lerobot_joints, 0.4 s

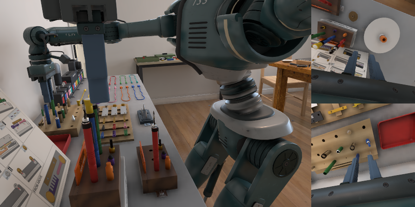R joints 86 34 -87 72 -93 90 -137, 566 -222 142, 0 -1 -100, 10 99 -1, 23. L joints 126 74 -106 111 -74 102 -142, 382 356 291, 1 -1 -100, 0 100 -1, 27. Torso joints 391. Base. Camera 378 633 354, -21 -93 -30, -97 24 -5
{"right_j1.pos": 86.5, "right_j2.pos": 34.4, "right_j3.pos": -87.0, "right_j4.pos": 71.9, "right_j5.pos": -93.2, "right_j6.pos": 90.4, "right_j7.pos": -136.8, "right_grip.pos": 21, "left_j1.pos": 126.1, "left_j2.pos": 73.7, "left_j3.pos": -106.5, "left_j4.pos": 111.1, "left_j5.pos": -74.0, "left_j6.pos": 102.5, "left_j7.pos": -142.1, "left_grip.pos": 24, "t1.pos": 391.2, "forward.pos": 0.0, "left.pos": 0.0, "turn_left.pos": 0.0}

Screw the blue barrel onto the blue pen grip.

{"right_j1.pos": 86.2, "right_j2.pos": 33.1, "right_j3.pos": -87.2, "right_j4.pos": 62.8, "right_j5.pos": -93.3, "right_j6.pos": 89.5, "right_j7.pos": -152.9, "right_grip.pos": 21, "left_j1.pos": 126.0, "left_j2.pos": 73.8, "left_j3.pos": -106.5, "left_j4.pos": 111.1, "left_j5.pos": -74.1, "left_j6.pos": 102.4, "left_j7.pos": -142.1, "left_grip.pos": 24, "t1.pos": 391.3, "forward.pos": 0.1, "left.pos": -0.1, "turn_left.pos": 0.0}
